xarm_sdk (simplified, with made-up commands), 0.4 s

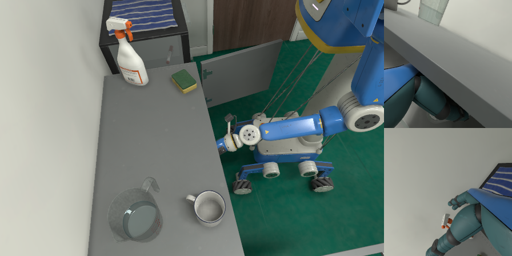R 507 -171 1221, 41 91 -3, 87 -40 -30, 96, tips 15 -12 123, 21 106 124, 4 106 125. L 520 267 709, 77 -47 -44, -50 -86 5, 90, tips 20 -1 125, 22 -113 121, 4 -101 125. Base. Camera 474 680 1452, 5 -56 -83, -100 1 -6
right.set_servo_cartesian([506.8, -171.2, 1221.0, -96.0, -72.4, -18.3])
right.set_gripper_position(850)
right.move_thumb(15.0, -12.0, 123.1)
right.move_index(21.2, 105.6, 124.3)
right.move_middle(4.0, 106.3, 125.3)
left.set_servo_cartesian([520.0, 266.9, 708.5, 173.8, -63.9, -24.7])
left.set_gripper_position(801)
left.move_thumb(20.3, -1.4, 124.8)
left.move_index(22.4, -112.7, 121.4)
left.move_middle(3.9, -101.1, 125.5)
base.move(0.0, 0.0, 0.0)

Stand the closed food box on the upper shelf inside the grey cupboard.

right.set_servo_cartesian([505.8, -171.7, 1221.4, -95.7, -72.4, -18.6])
left.set_servo_cartesian([526.2, 267.1, 701.6, 173.9, -63.9, -24.1])
left.set_gripper_position(668)
left.move_thumb(20.2, -22.6, 124.9)
left.move_index(19.4, -105.3, 124.1)
left.move_middle(7.2, -89.8, 125.9)
base.move(0.0, 0.1, 0.0)
